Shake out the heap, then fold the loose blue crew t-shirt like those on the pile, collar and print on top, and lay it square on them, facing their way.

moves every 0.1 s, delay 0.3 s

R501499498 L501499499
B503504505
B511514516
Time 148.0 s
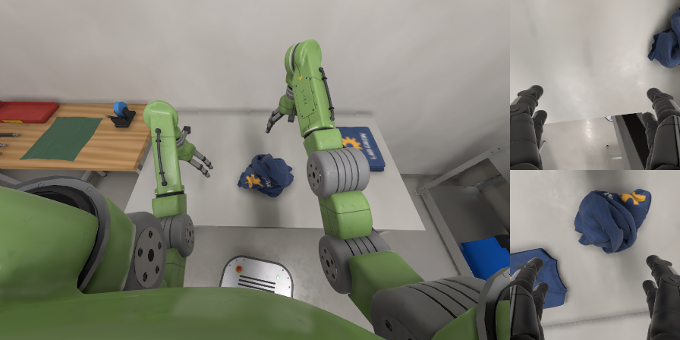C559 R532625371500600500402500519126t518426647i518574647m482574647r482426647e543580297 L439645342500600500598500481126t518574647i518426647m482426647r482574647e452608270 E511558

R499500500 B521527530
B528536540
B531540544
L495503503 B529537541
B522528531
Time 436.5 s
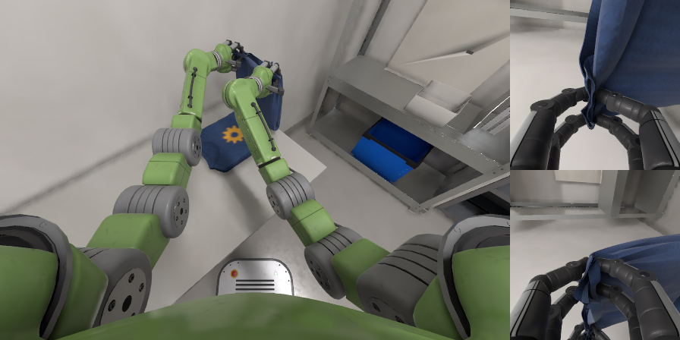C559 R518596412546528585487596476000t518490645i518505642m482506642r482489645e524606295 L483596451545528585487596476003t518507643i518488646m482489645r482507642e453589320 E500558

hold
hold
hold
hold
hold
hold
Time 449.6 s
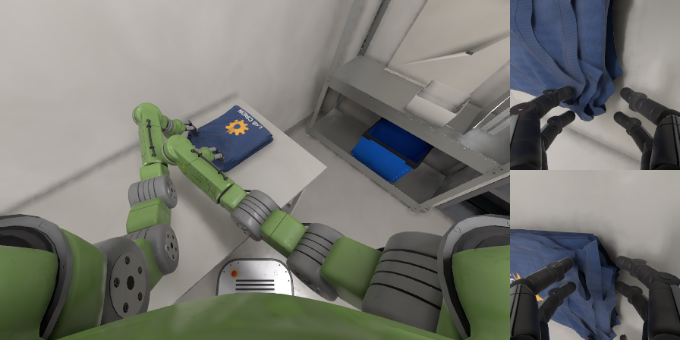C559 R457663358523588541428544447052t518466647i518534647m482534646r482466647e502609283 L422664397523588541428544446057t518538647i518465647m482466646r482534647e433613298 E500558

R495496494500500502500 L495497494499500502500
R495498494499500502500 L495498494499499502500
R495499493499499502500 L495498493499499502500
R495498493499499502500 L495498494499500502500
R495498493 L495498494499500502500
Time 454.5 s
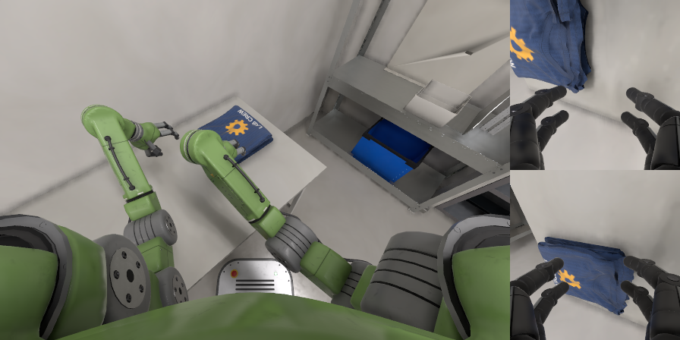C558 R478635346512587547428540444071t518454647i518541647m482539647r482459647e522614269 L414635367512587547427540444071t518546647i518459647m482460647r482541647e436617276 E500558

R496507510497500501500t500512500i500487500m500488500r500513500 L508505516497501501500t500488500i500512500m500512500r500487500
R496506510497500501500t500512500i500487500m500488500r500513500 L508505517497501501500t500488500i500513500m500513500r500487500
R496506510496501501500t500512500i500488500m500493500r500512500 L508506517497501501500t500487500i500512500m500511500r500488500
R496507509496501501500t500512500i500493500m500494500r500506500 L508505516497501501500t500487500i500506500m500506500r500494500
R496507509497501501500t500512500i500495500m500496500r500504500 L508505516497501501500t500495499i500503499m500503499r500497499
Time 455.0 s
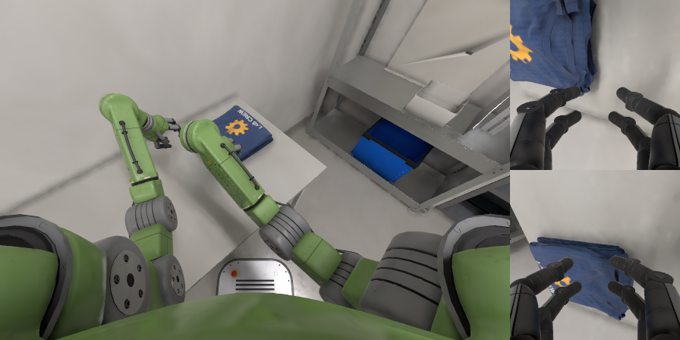C558 R476639351512590542427536443041t518468647i518525647m482523647r482475647e520612274 L418638376512590542426536443041t518532647i518476647m482476647r482525647e436615283 E500558

R496507509497501502500t500508497i500486495m500486495r500513495 L508506515497500500500t500491497i500515495m500515495r500485495
R497506509497500502500t500502500i500499500m500498500r500502500 L508506515497500500500t500497500i500502500m500501500r500498500
R497507509497500501500t500501500i500502500 L509506515497500501500t500497501m500498501
R497507509497500501500m500505502r500495502 L509506515497500501500t500498499i500501499m500501499r500498499
R496508509497500501500 L509507515497500501500t500498501i500497501m500497501r500503501
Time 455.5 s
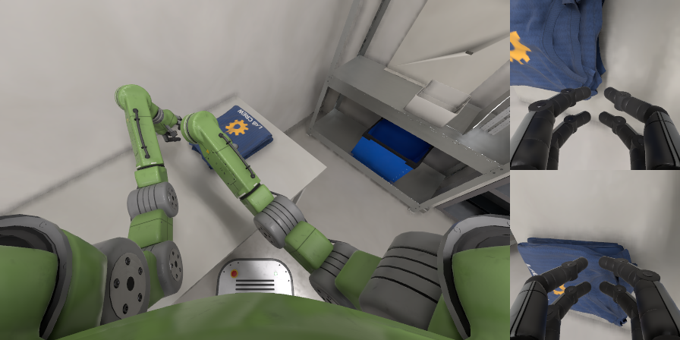C558 R473643357511593535425531442009t518485645i518509645m482509645r482490645e516610281 L422642385512593535425532441009t518516645i518491645m482491645r482509645e437610294 E500558

R497508509497499501500 L509507515497500501500t500499501m500498501
R497508509496499501500 L509507514496500501500t500500501r500504501
R497508509496499501500 L509508514497499501500
R496509509497500502500 L509509514497499501500i500499500
R497509508497500502500 L509509514497500501500
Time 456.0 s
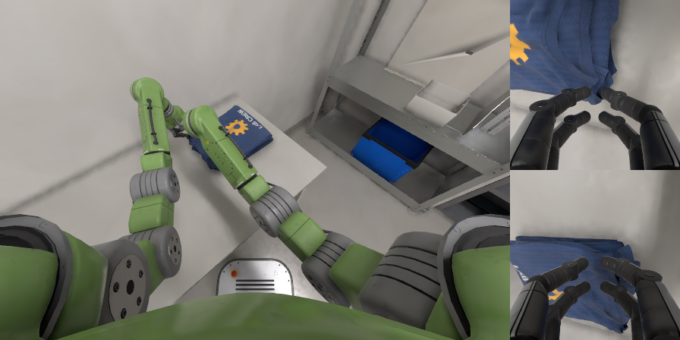C558 R471647361510595529425527440013t518485646i518514646m482514647r482486647e514608286 L425646393510595529425527440012t518514647i518487647m482486646r482514647e438606301 E500558

R497509508497499501500 L509508514497500501500
R497509508497499501500 L509509513497499501500
R497510508497500501500 L510510513497499501500
R498510508497500501500 L510510513497500501500
R499508506498499501500 L508507510498500501500
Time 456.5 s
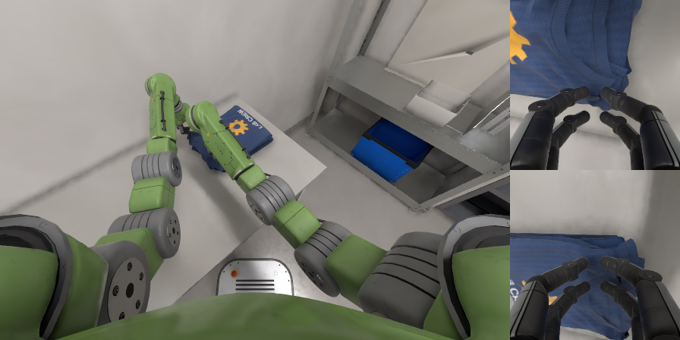C559 R468653367508597522425521437013t518485646i518515646m482514647r482486647e511604293 L430652401509597522425521437013t518514647i518485647m482486647r482515646e439598312 E500558

R499505504498499501500 L506504506499500501500
L503502502
R500499499
hold
hold
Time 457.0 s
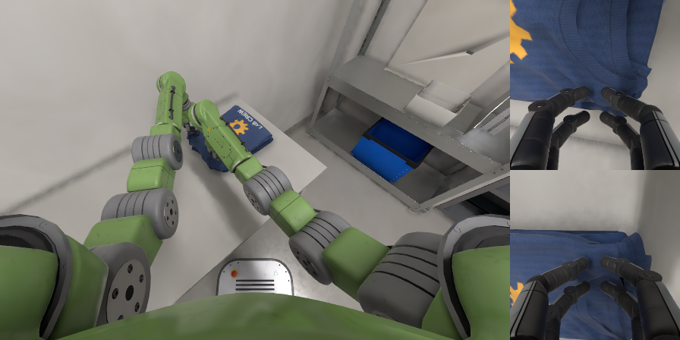C559 R467657370507598517425517436013t518485646i518515646m482514647r482486647e509601297 L433656406508598518425517436013t518514647i518485647m482486647r482515646e441591318 E500558

hold
hold
R502501499 L502500498
R502503499 L502502497
R502505498 L502505497
R501506498 L501507497
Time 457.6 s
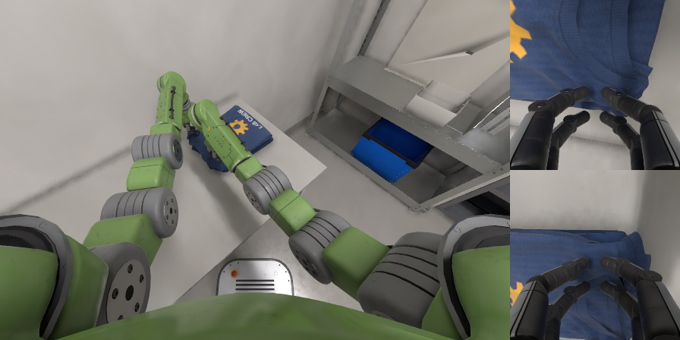C559 R467658370507598518425517436013t518485646i518515646m482514647r482486647e509602297 L433656407508598518425518436013t518514647i518485647m482486647r482515646e441592318 E500558

R501508498 L501507497
R501508498 L502508497500499500500
R502508498 L502508497
R502507498 L502507497
R502507498 L502507497
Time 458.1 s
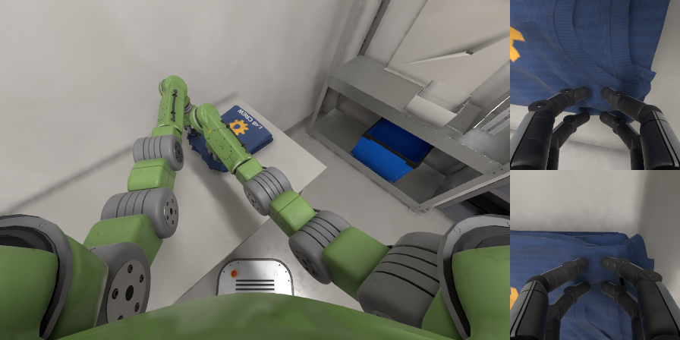C559 R467662370507598518425517436013t518485646i518514646m482514647r482486647e510603297 L433661406508598518425518436013t518514647i518485647m482486647r482515646e441593318 E500558

R502508498 L502508497
R502507498 L502507497
R502507499i500503502 L502507497t501501500
Rt501501501 Lt501502501
R503506499500500500500i500505503 L502506498499500500500t501503501
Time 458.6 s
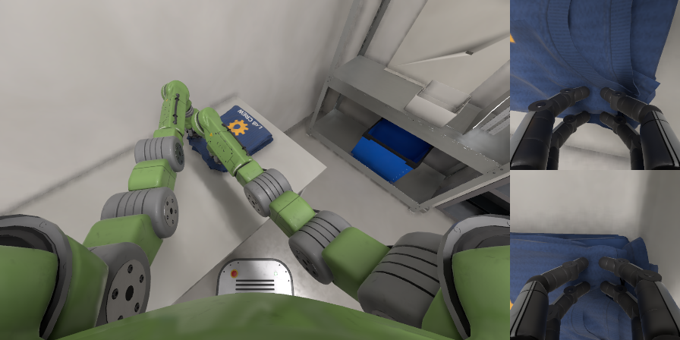C558 R467665370507598518425517436011t518485646i518512645m482514647r482485647e510605297 L434664406507598518426518436012t518513646i518485647m482486647r482514646e441594318 E500558

Ri500506504
Ri500507504m500501500 Lt501504502r500501501
Ri500507504
R502507499i500508504 L502506497
R502507498t500501499 L501506496t501505503
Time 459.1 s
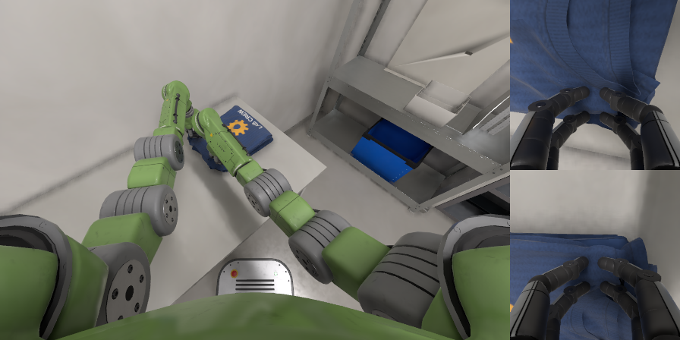C558 R467665370507598518425517436010t519485647i518512645m482514646r482485647e510605298 L433664407507598518425517436012t518513645i518485647m482486647r482514647e441593320 E500558

R501508497i500509505 L500507495
R500509496t499501499i500510505m500501501 L499508495
R500509495i500511505 L499509494t501507503
R499509495i500513506m500502501 L499509493
R499510495i500515506 L498510493t501509503r500501500
R499510494t500502499i500517506 L498510493t501511504
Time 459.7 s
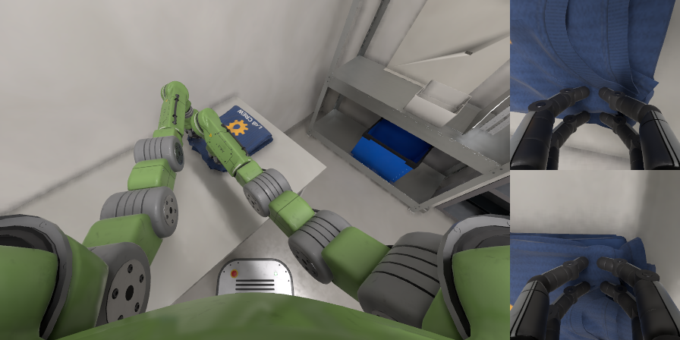C558 R466665370507598518425517436009t518485647i518509645m482514646r482485647e509605297 L432664406507598518426518436010t518511645i518485647m482486647r482514647e440595319 E500558

R499510494i500519507 L498510493t501513504
R499511494499499499500t500504499i500521507 L498510493499500501500t501515505
Ri500523507 Lt501516506i500501500
R500510495499500500500t501504499i500525507m500503501 Lt501518506
Rt501504499i500526507 Lt501519506
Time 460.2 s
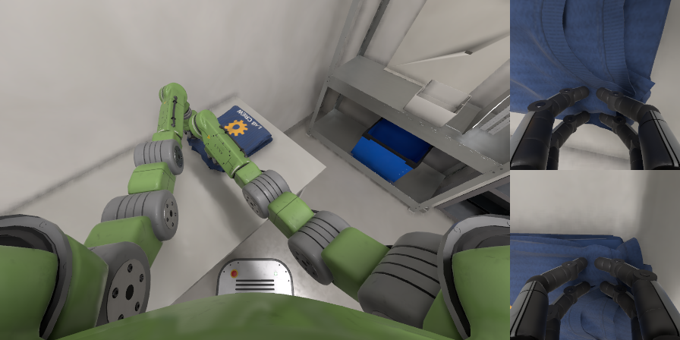C558 R464665369507598519425518436007t518484647i518507644m482514646r482485647e508605297 L431665405507598519426518436008t518508644i518485647m482486647r482514646e439597317 E500558

Ri500528507m500504501 Lt501520506i500502499r500502500
Ri500529507 Lt501521506
Ri500530507 Lt502522507r500503501
R499509495i500531507 L498508494498501500500t502523506
R499507495i500532507 L498507494t501524506r500502501
R499506495498500500500i500533507 L498506494
R499506495i500533507m500503501 Li500499501
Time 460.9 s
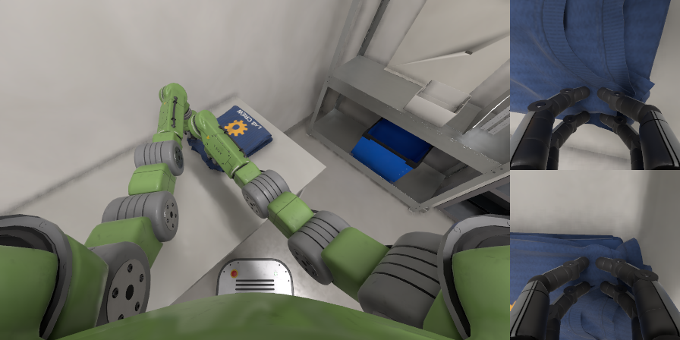C558 R464665369507598519426518436007t519486646i518509644m482514646r482485647e508605297 L431664405507598519426518435008t518510645i518486646m482486647r482515646e439597317 E500558

R498507495i500532506 L497507495r500499500
R498507494t499499501 L496508494
R497507494t499498501i500531505 L495508494t500516505
R496508494m500501501 L495508493t500514504
R495508493t500498500 L494508493
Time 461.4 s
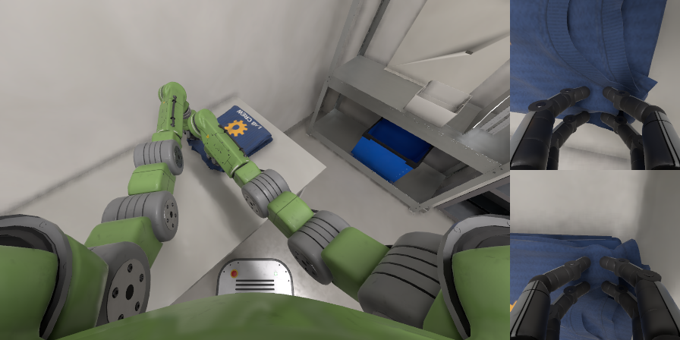C558 R464665368508598518426517435010t519488646i518514646m482516647r482485647e508604297 L431664404507598518426517435016t519517647i518485647m482486647r482515647e439596317 E500558

R495508492m500500501 L494508492t500513504
R494508492i500529505m500500499 L493508492t499512504
R495507493 L494508493499500500500t499511504
R496507494 L495507494t500512503
L496507495t500512503
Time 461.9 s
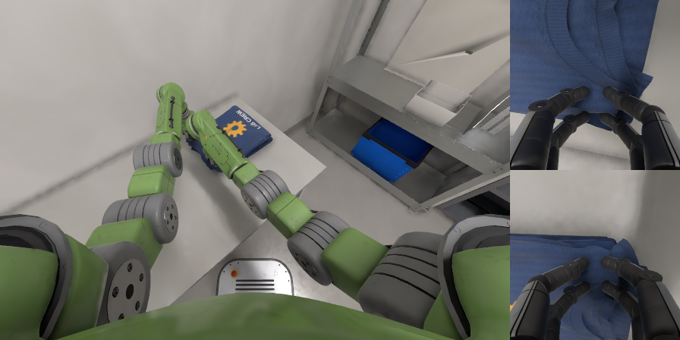C558 R463665366507598518426517435014t518486646i518515647m482515647r482485647e507605296 L429664403507598518426517436015t519516647i518485647m482486647r482514647e438598315 E500558

Ri500528505m500500501
Li500501499
Li500501499
Lt500512503r500501500
R498507496t501499501i500527505 L497506496
R498507495
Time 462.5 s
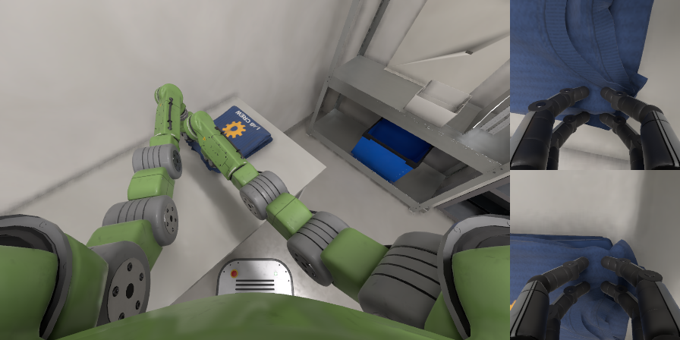C558 R462665365507598517426517435014t518485646i518516647m482515647r482485647e506604296 L428664402508598517426517435013t518514646i518485646m482486647r482514647e438598315 E500558

R498507494 L496505495r500501500
R497507493500501501500m500501500 L495505495
R497506492 L495505495500501501500
R497506491t499500500i500526505 L495505495t500510503i500501500r500501500
R498506492 L495505495
R498506492i500524504 L495504495t500509503
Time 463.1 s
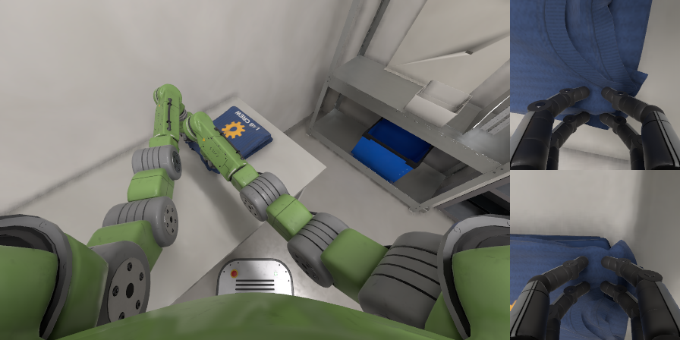C558 R461664364507598518425517436015t519485647i518516647m482514647r482485647e507605294 L427664401507598517425517436015t519516646i518485646m482486647r482514646e437599314 E500558

R498506492m500500499 L495504496
R497505492t500500499i500522504m500500499 L495504496t500508503
R498505493i500519503 L495504495t500507503
R499502496i500495498m500502501
R500501497i500481496 L498503496t499506502i500502500
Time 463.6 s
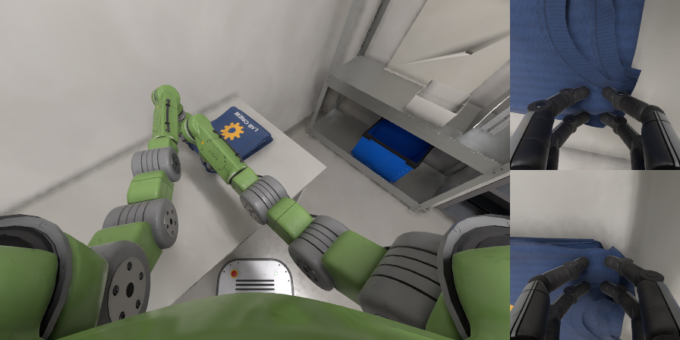C558 R460665361507598517425516436032t518485647i518533651m482513646r482485647e507607293 L426664400507598517425517436015t519516647i518485647m482486647r482515646e437600313 E500558

Rt500505498i500474493m500496499r500508497
Rt500512495i500471489m500487494r500518492
Rt500517492i500470486m500479489r500525487
Rt500512495i500482492m500485493r500516492 Lt500505502
Rt500509496i500487494m500488495r500512494 Li500503499
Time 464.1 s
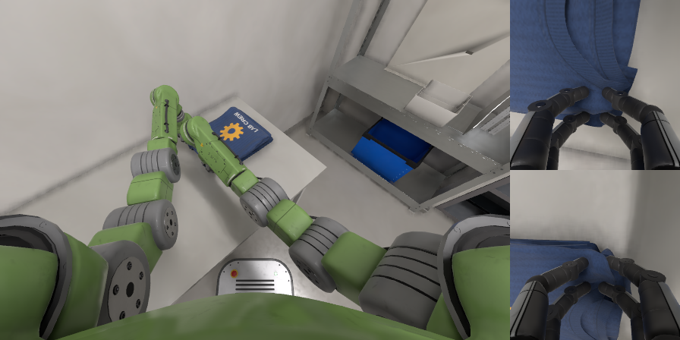C558 R460665360507598518425517436014t518486645i518516647m482510645r482489645e507607292 L425664399507598517425517436015t518516647i518485647m482486647r482515646e437600313 E500558

Rt500508498i500490496m500490497r500510496 Lt500504502
Rt500505499i500494498m500495498r500506498 Lt500504501
Rt500504499i500495499m500496499r500505499
Rt500503499i500495499m500497499r500505499 Lt500504501
Rt500502500i500497500m500499501r500502500
Rt500501500i500499500m500500501r500501500 Lt501503501
Rt500501500i500500501m500501501r500500501
hold
Rt500500501i500501500m500502500r500499500
Rm500502501r500499500 Lt500503501
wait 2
Rt500499500 Lt500502501
Rm500502501r500499501
R501500499t500496501i500503501m500505501r500495501 L500502498
R501499499t500487501i500511501m500514501r500486501 L500501498
R501498499t500481501i500518501m500521502r500479501 L500499497
R501498499t500482500i500516500m500520501r500480500 L500498497
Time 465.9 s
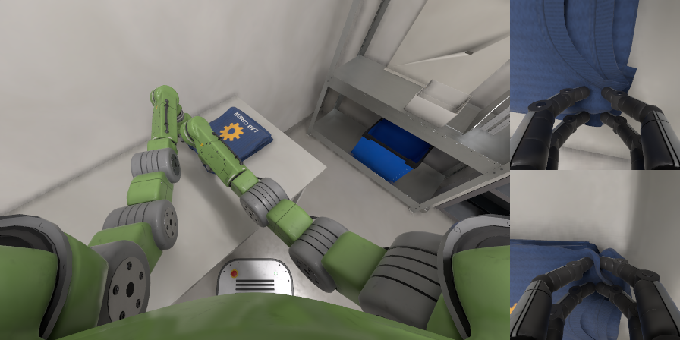C558 R460665360507598517425517436006t518490646i518511646m482508645r482492646e507607292 L425664399507598517425517436014t519515647i518485647m482486647r482515646e437600313 E500558

R501497499t500487500m500518501r500487500 L500498498
R500497498t500492500m500516501r500494500 L500497498
R500497498t500495500m500514501 L500496498t500501500
R501497499t501500500m500511501 L501496498
R501497499t500504499i500495499m500497499r500505499 L501496499t500499500i500499500
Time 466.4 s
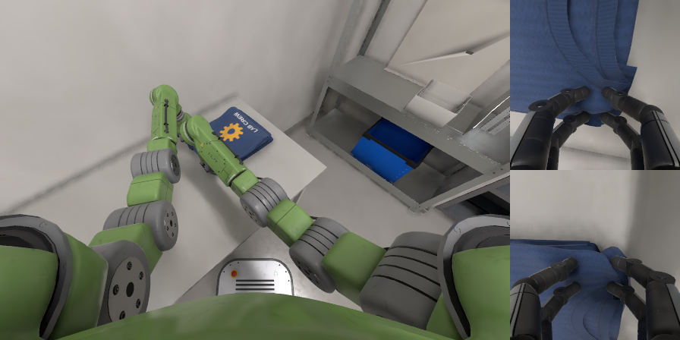C559 R460664360507598517425516436046t518468646i518530647m482527646r482470646e507607291 L425664399507598517425516436013t519516647i518486646m482486647r482515646e437600312 E500558

R501497500t500513498i500483496m500479496r500517496 L501496499
R501497499t500521494i500470490m500464490r500530490 L501495499
R501497499t500522493i500470488m500466488r500530488 L501495498t500499499
R501498498t500512498i500485496m500483496r500514496 L501495498
R500498498t500502502i500500503m500497502r500503502 L501496498
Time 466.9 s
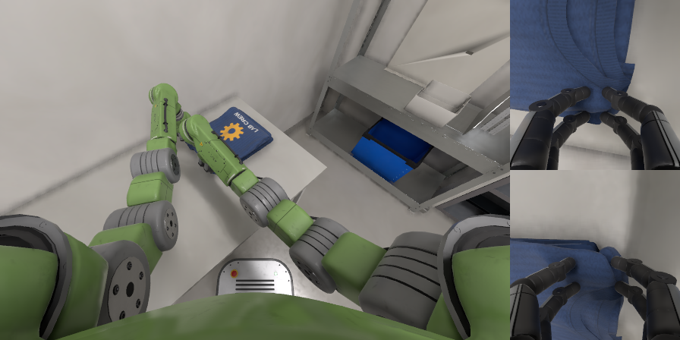C559 R460663360507598517425516436030t518474645i518520644m482524644r482479644e508607291 L425662399507598517425516436013t519515647i518486646m482486647r482515646e437600312 E500558

R500498498t500499502i500504504m500501503r500499503 L501497498
R500498498t500499501i500504503m500501502r500499502 L501497499
R500498498t500499502i500504503m500502502r500498502 L501496499
Rt500498502i500504503m500503502r500498502 L502495498
R501498498r500498501
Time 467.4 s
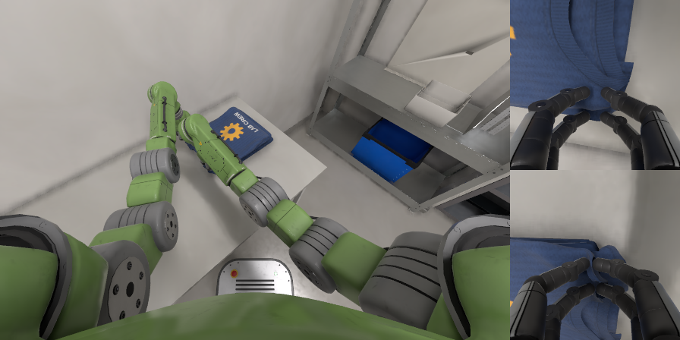C559 R459663360507598517425517436004t519486644i518507642m482509643r482491643e507606291 L425661399507598517425516436013t519514646i518486646m482486647r482515646e437599312 E500558

Rr500499501 L501498499
Rm500501501r500499501
Ri500501501m500501501r500499501
Rm500501501r500499501
Rt500495501i500506501m500505501r500494501
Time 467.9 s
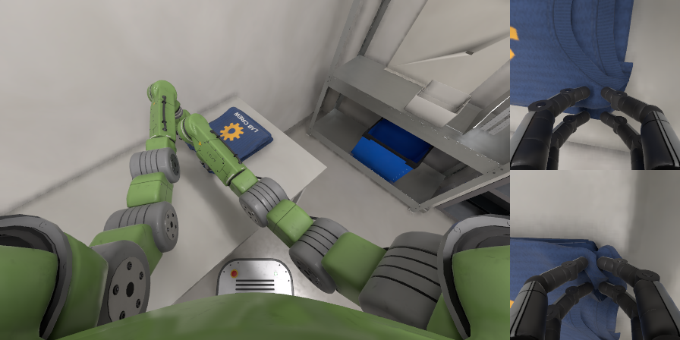C559 R459662359507598517425517436011t519484646i518511645m482512645r482489645e507606291 L425659399507598517425516436013t519514646i518486646m482486647r482515646e437599312 E500558

R500499498t500485501i500517501m500516501r500483501
R500498498t500478501i500526501m500525501r500474501
R500498498t500481500i500523500m500523500r500477500
R500498498 L501499498
R500498498i500507499
R500498498
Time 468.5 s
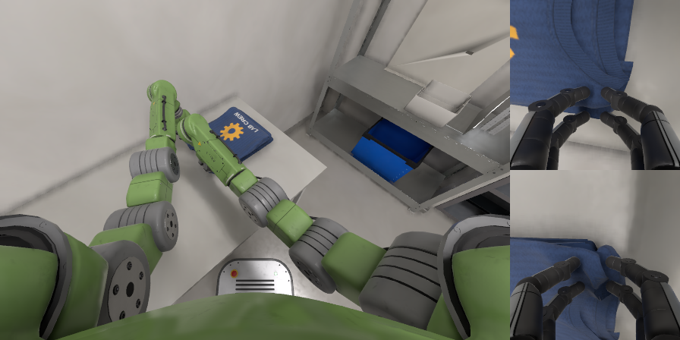C559 R459662359507598517425517436048t519466647i518531647m482531647r482469647e507606291 L425660399507598517425516436013t519514646i518486646m482486647r482515646e437599312 E500558

R500498498
R501498498
R501498498
R500498498
R500497498
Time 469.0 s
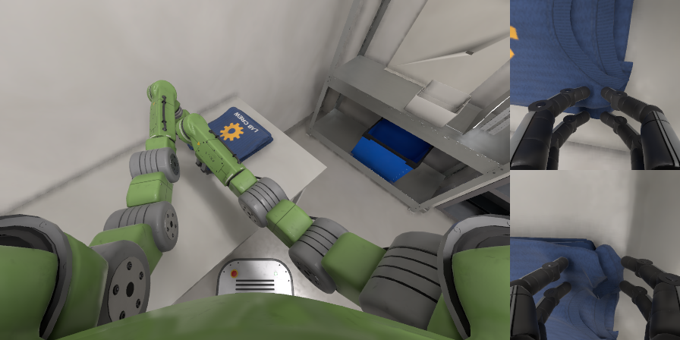C559 R458661359507598517425517436066t519459647i518541646m482541647r482459647e507606291 L425660399507598517425516436013t519514646i518486646m482486647r482515646e437599312 E500558

hold
hold
R503493498501501500500t500498500i500501500m500501500r500498500 L500492495502500500500t500502500i500497500m500498500r500502500
R506486497502501500500t500493500i500507500m500507500r500493500 L498485491503500499500t500508500i500492500m500492500r500507500
R510478495504500500500t500487500i500513500m500512500r500488500 L496478486505500499500t500513500i500487500m500487500r500512500e498513486
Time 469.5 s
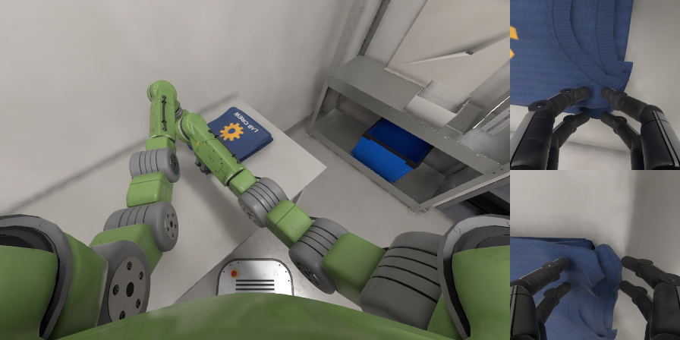C559 R458661358507598517425517436066t519459647i518541646m482541647r482459647e507606291 L425660399507598517425516436013t519514646i518486646m482486647r482515646e437599312 E500558

R513474494504500500500t500484500i500517500m500516500r500484500 L495473483506500499500t500516500i500483500m500483500r500516500
R516475494504500501500t500484500i500518500m500518500r500482500 L495475480506500499500t500517500i500482500m500482500r500518500
R518478495503500501500t500482500i500518500m500518500r500482500 L495479478505500499500t500517500i500482500m500481500r500519500
R519482495503500502500t500484499i500515499m500516499r500484499 L495483477504499500500t500517500i500482500m500481500r500519500
R521483496502500502500t500491499 L495484477503498501500t500517500i500481500m500481500r500519500
